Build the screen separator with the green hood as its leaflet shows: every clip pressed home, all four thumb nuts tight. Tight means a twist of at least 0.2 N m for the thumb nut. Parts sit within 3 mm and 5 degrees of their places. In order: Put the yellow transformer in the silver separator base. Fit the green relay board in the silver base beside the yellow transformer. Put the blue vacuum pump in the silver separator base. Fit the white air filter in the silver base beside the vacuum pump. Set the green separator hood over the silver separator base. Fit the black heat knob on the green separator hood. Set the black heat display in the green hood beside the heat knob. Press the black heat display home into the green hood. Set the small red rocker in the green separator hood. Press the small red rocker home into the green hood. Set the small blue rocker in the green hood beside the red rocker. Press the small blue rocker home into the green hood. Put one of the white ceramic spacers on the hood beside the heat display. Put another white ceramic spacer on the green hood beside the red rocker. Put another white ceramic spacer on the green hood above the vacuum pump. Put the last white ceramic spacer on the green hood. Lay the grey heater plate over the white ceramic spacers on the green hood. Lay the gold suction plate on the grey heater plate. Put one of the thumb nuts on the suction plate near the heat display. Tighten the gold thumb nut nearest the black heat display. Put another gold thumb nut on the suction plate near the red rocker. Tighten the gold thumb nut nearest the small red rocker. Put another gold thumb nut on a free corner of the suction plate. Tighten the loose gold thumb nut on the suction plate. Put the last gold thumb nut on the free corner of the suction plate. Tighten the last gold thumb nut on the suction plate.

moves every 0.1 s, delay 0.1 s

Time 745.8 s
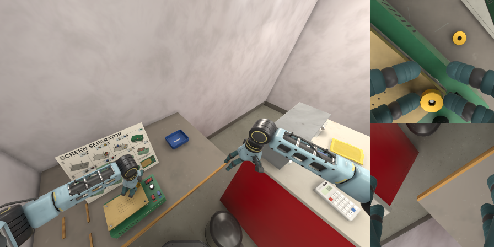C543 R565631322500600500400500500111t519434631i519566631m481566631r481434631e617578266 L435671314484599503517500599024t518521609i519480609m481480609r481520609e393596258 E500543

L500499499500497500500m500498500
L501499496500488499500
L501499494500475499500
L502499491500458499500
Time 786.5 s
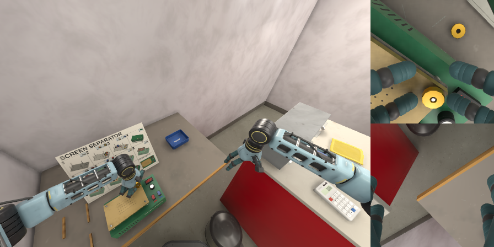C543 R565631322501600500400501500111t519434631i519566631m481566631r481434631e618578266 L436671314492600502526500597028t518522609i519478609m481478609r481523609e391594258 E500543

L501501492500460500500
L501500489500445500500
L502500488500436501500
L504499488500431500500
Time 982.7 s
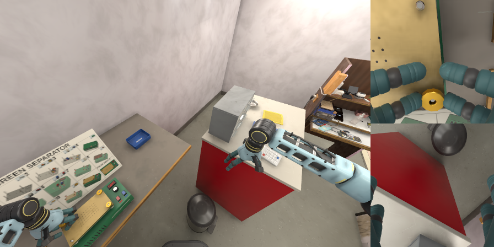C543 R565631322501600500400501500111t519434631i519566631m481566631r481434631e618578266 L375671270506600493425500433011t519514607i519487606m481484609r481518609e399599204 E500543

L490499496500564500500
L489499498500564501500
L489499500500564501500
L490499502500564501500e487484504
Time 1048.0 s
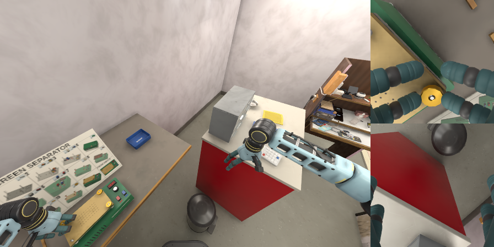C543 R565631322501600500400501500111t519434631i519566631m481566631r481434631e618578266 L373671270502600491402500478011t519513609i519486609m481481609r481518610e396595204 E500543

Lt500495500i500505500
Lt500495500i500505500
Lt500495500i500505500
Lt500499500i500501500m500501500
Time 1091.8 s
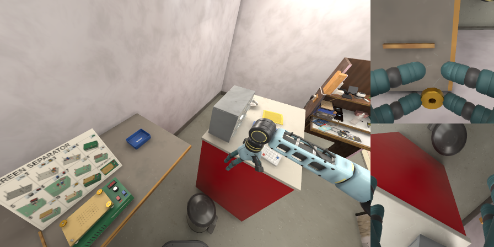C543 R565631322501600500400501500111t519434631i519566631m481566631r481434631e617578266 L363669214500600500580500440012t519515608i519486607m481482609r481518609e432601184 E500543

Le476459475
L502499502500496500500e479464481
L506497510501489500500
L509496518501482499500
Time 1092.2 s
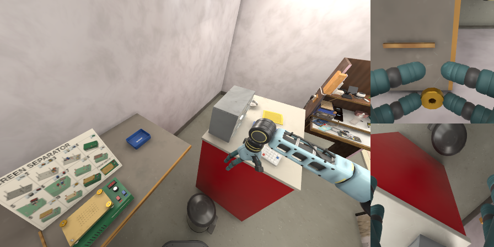C543 R565631322501600500400501500111t519434631i519566631m481566631r481434631e618578267 L363669214499600499581500441012t519515608i519486607m481482609r481518609e426590178 E500543

L511495523501478499500
L511495525501477500500
L510494526501477500500
L510494526501476500500
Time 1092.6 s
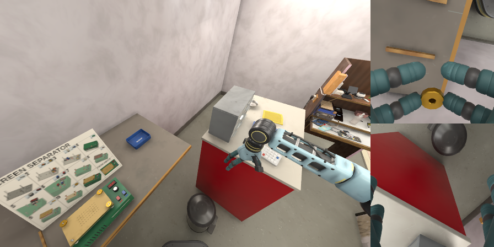C543 R565631322501600500400501500111t519434631i519566631m481566631r481434631e617578266 L366667221500600500592500462012t519515608i519486607m481482609r481518609e427593180 E500543

L510495526501476500500
L511495526501476500500
L511494526501476500500
L510495524500477500500
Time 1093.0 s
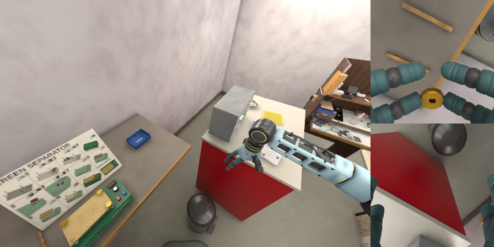C543 R565631322501600500400501500111t519434631i519566631m481566631r481434631e617578266 L370666230500600501599501488012t519515608i519486607m481482609r481518609e429598183 E500543

L508496521500477499500
L507499518500478499500r500495498
L506500515501478500500
L506500513501478500500
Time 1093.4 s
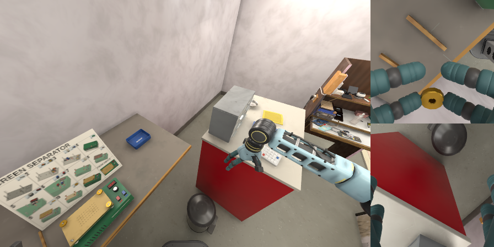C543 R565631322501600500400501500111t519434631i519566631m481566631r481434631e617578266 L372664237500600501599500514012t519515608i519486607m481482609r481518609e430603187 E500543

L506500513500478500500e504511510
L505500513500478500500
L505500513500478500500
L505500513500478500500
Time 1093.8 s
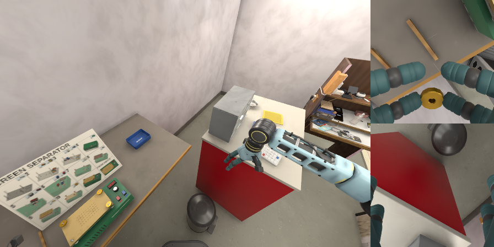C543 R565631322501600500400501500111t519434631i519566631m481566631r481434631e617578266 L374665241500600501594500535012t519515608i519486607m481482609r481518609e431606190 E500543

L505500514500478500500
L505500513500478500500
L505500513500478500500
L506499513500478500500
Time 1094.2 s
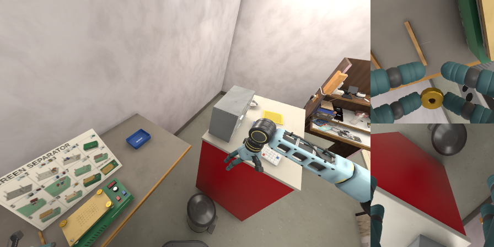C543 R565631322501600500400501500111t519434631i519566631m481566631r481434631e617578266 L376665245499600501582500557012t519515608i519486607m481482609r481518609e433610194 E500543

L505499513500478500500
L506500513500478500500
L506500513500478500500
L507501514500478500500
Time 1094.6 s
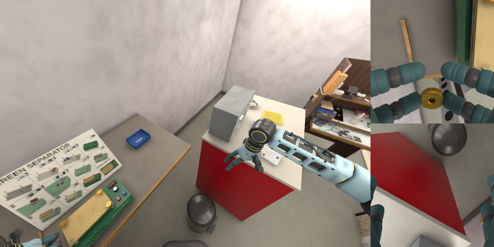C543 R565631322501600500400501500111t519434631i519566631m481566631r481434631e617578266 L378665250499600501563500578012t519515608i519486607m481482609r481518609e436615201 E500543

L509502515500477500500
L511502516500477500500
L512502516500477500500
L512502516500477500500e512508517
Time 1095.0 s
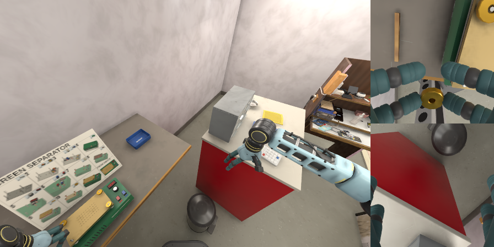C543 R565631322501600500400501500111t519434631i519566631m481566631r481434631e617578266 L381665256499600500541500591012t519515608i519486607m481482609r481518609e439618207 E500543

L513503516500477501500
L511503514500480500500
L508502509500487500500
hold
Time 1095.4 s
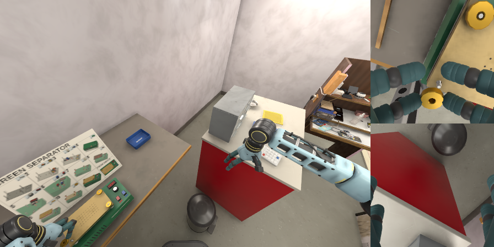C543 R565631322501600500400501500111t519434631i519566631m481566631r481434631e617578266 L385666261499600500518500598012t519515608i519486607m481482609r481518609e443620213 E500543

hold
hold
hold
hold
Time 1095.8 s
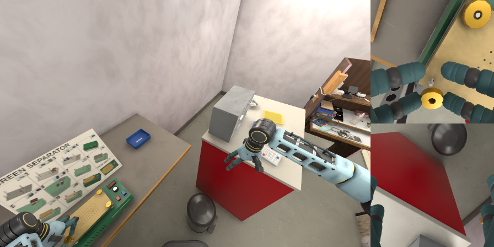C543 R565631322501600500400501500111t519434631i519566631m481566631r481434631e617578266 L385666262499600500514500599012t519515608i519486607m481482609r481518609e443620213 E500543

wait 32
L500502498
L499505498
L499506498
L499506498
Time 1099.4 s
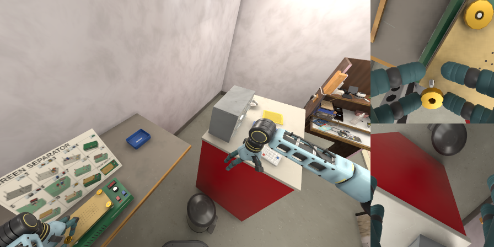C543 R565631322501600500400501500111t519434631i519566631m481566631r481434631e617578266 L385667261499600500514500599012t519515608i519486607m481482609r481518609e444620213 E500543

L499504498
hold
hold
hold
L500500499
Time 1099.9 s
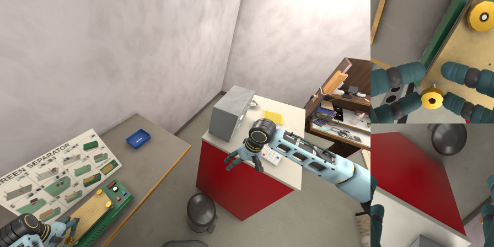C543 R565631322501600500400501500111t519434631i519566631m481566631r481434631e617578266 L385669261499600500514500599012t519515608i519486607m481482609r481518609e444620213 E500543

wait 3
L500501499
L499502500
hold
L499502500
L500502499
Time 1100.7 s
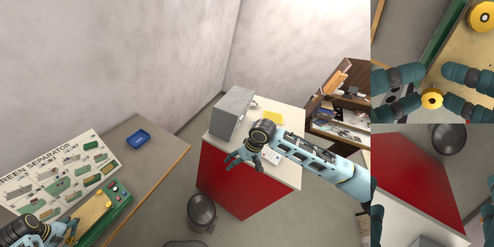C543 R565631322501600500400501500111t519434631i519566631m481566631r481434631e617578266 L385669261499600500514500599012t519515608i519486607m481482609r481518609e444620213 E500543

L500503499
hold
L500502499
L500502499
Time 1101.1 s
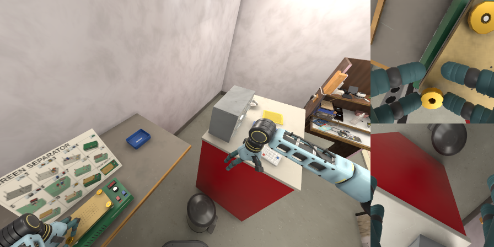C543 R565631322501600500400501500111t519434631i519566631m481566631r481434631e617578266 L385670261499600500514500599012t519515608i519486607m481482609r481518609e444620213 E500543

L500502499
L500502499
hold
L500501499
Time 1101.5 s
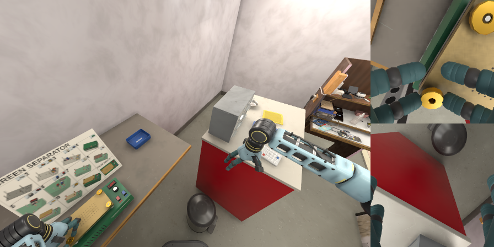C543 R565631322501600500400501500111t519434631i519566631m481566631r481434631e617578266 L385671261499600500514500599012t519515608i519486607m481482609r481518609e444620213 E500543

hold
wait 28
L499500499
L499501499
hold
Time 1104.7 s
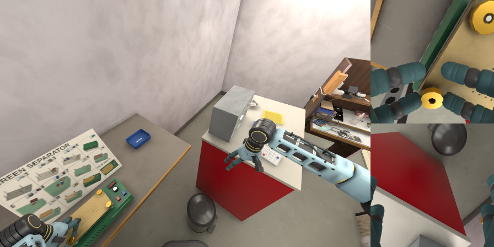C543 R565631322501600500400501500111t519434631i519566631m481566631r481434631e617578266 L385671261499600500514500599012t519515608i519486607m481482609r481518609e444620213 E500543

L500501499
L500499499
hold
hold
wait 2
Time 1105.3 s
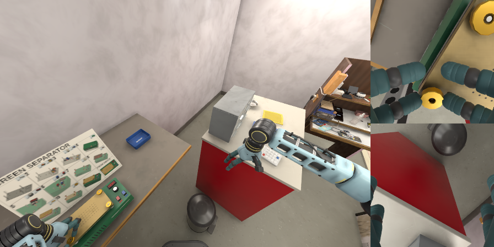C543 R565631322501600500400501500111t519434631i519566631m481566631r481434631e617578266 L385671261499600500514500599012t519515608i519486607m481482609r481518609e444620213 E500543

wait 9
L500500499r500495497
L500500500500501500500i500501500m500505497
L500500501500510500500
L501500503501522500500
L502499505501538501500
L503499507501551501500r500495497
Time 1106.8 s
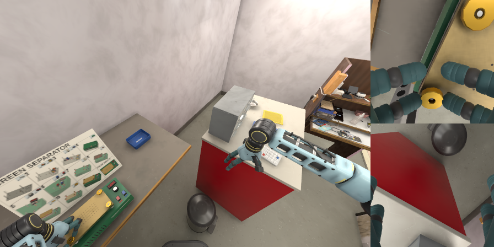C543 R565631322500600500400500500111t519434631i519566631m481566631r481434631e617578266 L385671262498600501534500594011t519515608i519487607m481482609r481518609e442619211 E500543

L505499508501559501500e473486473
L506500507502563501500t500499499
L508500506502565501500
L509500504502565500500
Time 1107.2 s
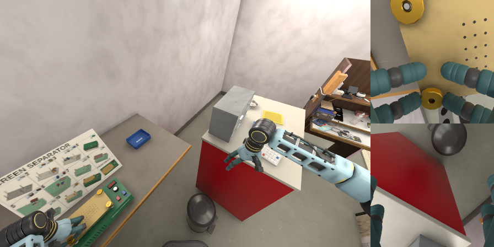C543 R565631322500600500400500500111t519434631i519566631m481566631r481434631e617578266 L386671265498600503580500559011t519515607i519487607m481482609r481518609e436616205 E500543

L510499502502565500500
L511499500502565499500
L511499499502565499500
L511499497502565498500
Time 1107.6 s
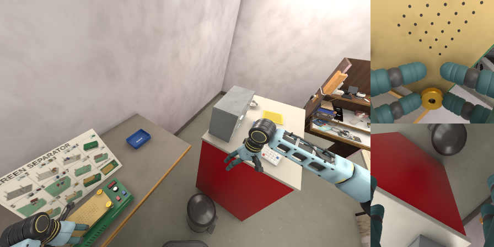C543 R565631322500600500400500500111t519434631i519566631m481566631r481434631e617578266 L390671265500600505598501481010t519514607i519487607m481482609r481518609e424608195 E500543

L510499495502565498500e463470485
L509499493502565498500
L508499491502565497500e466471492
L506499490501565497500e477479496
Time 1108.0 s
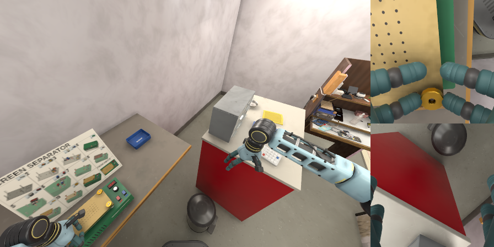C543 R565631322501600500400501500111t519434631i519566631m481566631r481434631e618578266 L392671264505600505567500426010t519514607i519487607m481482609r481518609e415600191 E500543

L504499489500565498500e487489499
L502500489500565499500e496497500
L500500489500565500500e498500501
L498499489500566500500e496498501
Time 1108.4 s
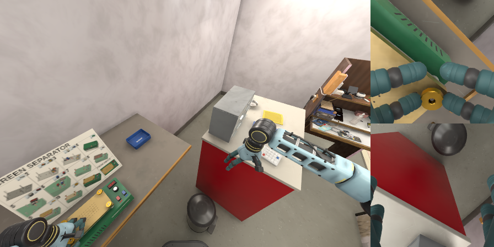C543 R565631322501600500400501500111t519434631i519566631m481566631r481434631e617578266 L394671261509600499492500400010t519514607i519487607m481482609r481518609e409595190 E500543

L496499490500566500500e497498501
L494499490500566500500e497498501
L492500492500565500500e498500501
L491500493500565500500e500501501
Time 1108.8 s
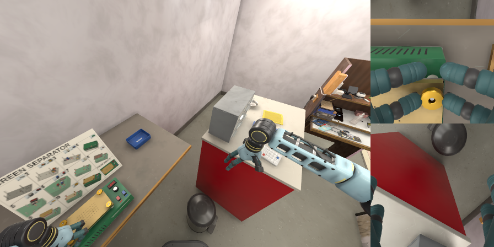C543 R565631322501600500400501500111t519434631i519566631m481566631r481434631e618578266 L392671258507600494427501432010t519514607i519487607m481482609r481518609e409594190 E500543

L490500495500565500500e499500501
L490500497500565501500e500501501
L489500499500565501500e498499501
L489500501500565501500e499500501
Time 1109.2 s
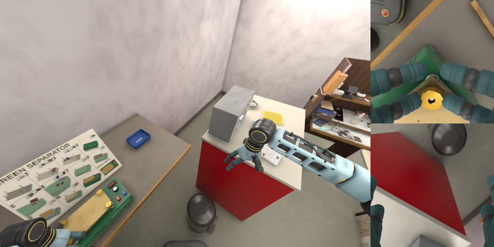C543 R565631322500600500400500500111t519434631i519566631m481566631r481434631e617578266 L389671257501600491401500489010t519514607i519487607m481482609r481518609e408594190 E500543

L490500503500565500500e498499501
L491500504500564500500
L492499504500555500500e484486501
L494499504500544501500
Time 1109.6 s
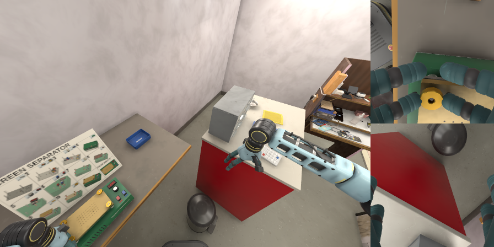C543 R565631322500600500400500500111t519434631i519566631m481566631r481434631e617578266 L386671258494600493423500563010t519514607i519487607m481482609r481517609e405592191 E500543

L497499503500527501500
L499500501500514500500
hold
hold
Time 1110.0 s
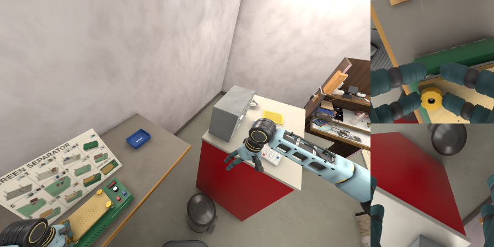C543 R565631322501600500400501500111t519434631i519566631m481566631r481434631e617578266 L386671258492600494440500580010t519514607i519487607m481482609r481517609e403589191 E500543

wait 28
Lt500502501i500498500m500503498r500498498
Lt500506502i500493502m500499500r500502500
Lt500508502i500491502m500496500r500505500
Li500492502m500496500
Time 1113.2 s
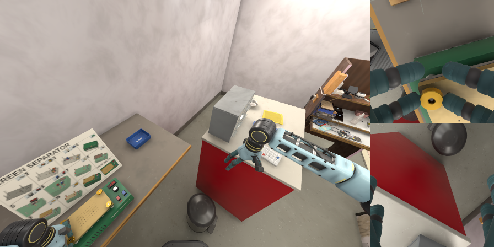C543 R565631322501600500400501500111t519434631i519566631m481566631r481434631e617578266 L386671258493600494440500580020t519519608i519482608m481480609r481519609e402589191 E500543

Lm500496500r500504500
L500499499500498500500m500498500r500502500
L501499498500489500500
L503499496500477500500
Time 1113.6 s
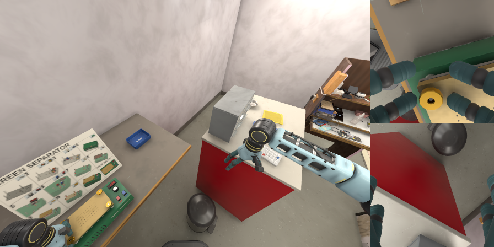C543 R565631322501600500400501500111t519434631i519566631m481566631r481434631e618578266 L386671258493600494439500579028t519522609i519478609m481477609r481523609e403589191 E500543

L506499495500460500500e522520498
L508499494500446500500
L510500495500436500500
L511500496500432500500e539532506
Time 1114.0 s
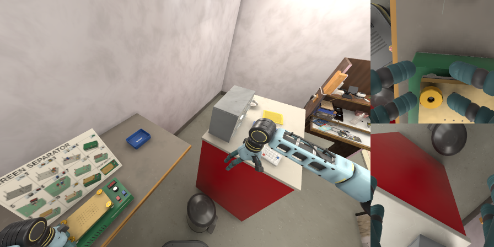C543 R565631322501600500400501500111t519434631i519566631m481566631r481434631e617578266 L388671257497600492407500536028t519522609i519478609m481477609r481523609e411597190 E500543

L512500498499431500500
L512500500499431500500
L512501503499430500500e542530517
L511501504499430500500
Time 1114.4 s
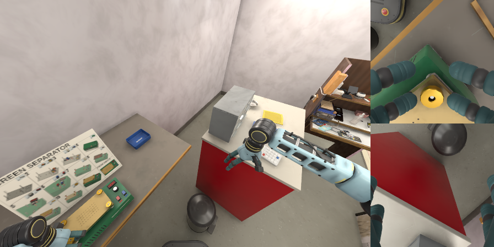C543 R565631322501600500400501500111t519434631i519566631m481566631r481434631e617578266 L390671257503600491405500469028t519522609i519478609m481477609r481523609e421604192 E500543

L510501506500430500500
L508500508500431500500
L505500509500431500500e540523531
L503501510500431500500
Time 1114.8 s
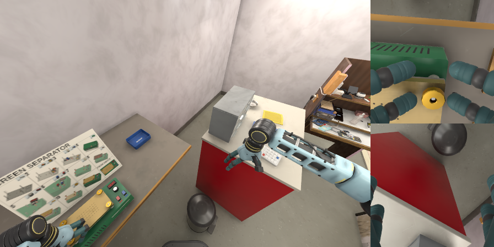C543 R565631322501600500400501500111t519434631i519566631m481566631r481434631e617578266 L393671260509600497464501407028t519522609i519478609m481477609r481523609e437615202 E500543

L501501510499430499500
L500501509499430499500
L497500509499430500500e523508526
L495500508500431500500e514504514
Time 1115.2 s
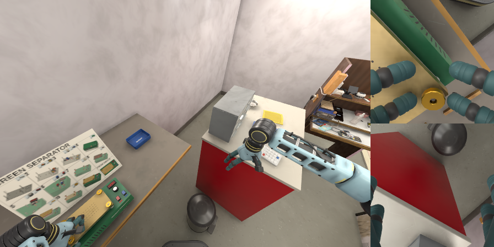C543 R565631322501600500400501500111t519434631i519566631m481566631r481434631e617578266 L393671263509599504541500409028t519522609i519478609m481477609r481523609e448620213 E500543

L493500507500431501500e507501506
L491500506500431500500e505501505
L489500504500430500500e504501505
L488499503500430500500e503501505
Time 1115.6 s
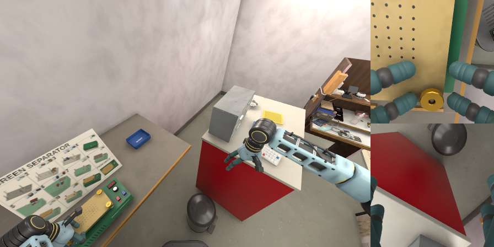C543 R565631322501600500400501500111t519434631i519566631m481566631r481434631e617578266 L391671265504600509593499464028t519522609i519478609m481477609r481523609e450621215 E500543

L488499501500430500500e504501505
L488500498500430500500e503501504
L489500496500430501500e505501506
L489501494500430501500e504501505
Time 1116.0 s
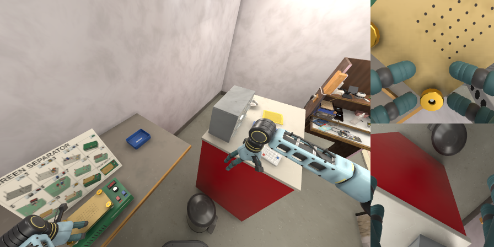C543 R565631322500600500400500500111t519434631i519566631m481566631r481434631e617578266 L387671265498600509595499531028t519522609i519478609m481477609r481523609e450621216 E500543

L491500492500430501500e503500503
L493500491500432500500e502500503
L495500491500441500500e503501504
L496500492500454500500e501500502
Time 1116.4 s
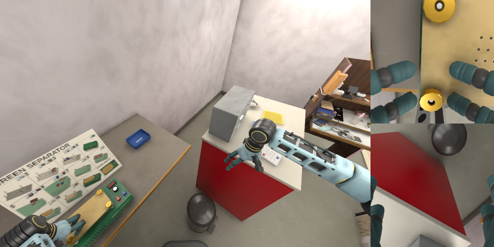C543 R565631322501600500400501500111t519434631i519566631m481566631r481434631e617578266 L385671263492600505546500589028t519522609i519478609m481477609r481523609e451621218 E500543

L498500494500471500500
hold
L500500498500494500500
hold
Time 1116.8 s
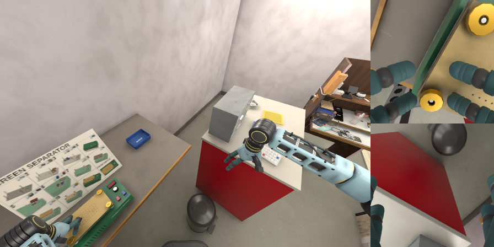C543 R565631322501600500400501500111t519434631i519566631m481566631r481434631e617578266 L384671262491600502515500599028t519522609i519478609m481477609r481523609e452621219 E500543

hold
hold
Lt500495500i500505500m500505500r500490500
hold
Lt500495500i500505500m500505500r500495500
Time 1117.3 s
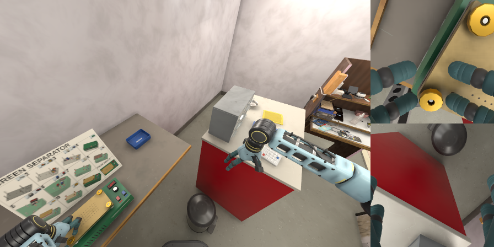C543 R565631322500600500400500500111t519434631i519566631m481566631r481434631e617578266 L384671262491600502514500599022t519519609i519481609m481480609r481517609e452621219 E500543

Lt500495500i500505500m500500499r500501500
Lt500495500i500505500m500500499
Lt500500499i500501499m500503498r500496498
Lt500500498i500502497m500506497r500493496
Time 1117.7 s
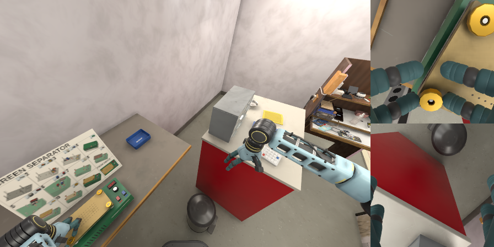C543 R565631322501600500400501500111t519434631i519566631m481566631r481434631e617578266 L384671262491600502514500599013t519515608i519485608m481480609r481517609e452621219 E500543

Lm500506497
Li500502498r500494497
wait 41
L500500500500506500500
L501500501500516500500e493499489
L502500503500530500500
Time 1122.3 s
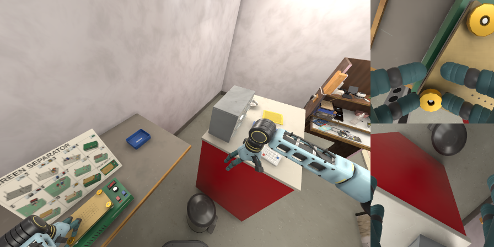C543 R565631322500600500400500500111t519434631i519566631m481566631r481434631e617578266 L384671262491600502515500599011t519515607i519487606m481481609r481516609e452621218 E500543

L503499505500545500500
L504499506500556500500e475491469
L507499506501562500500
L508499505501565499500
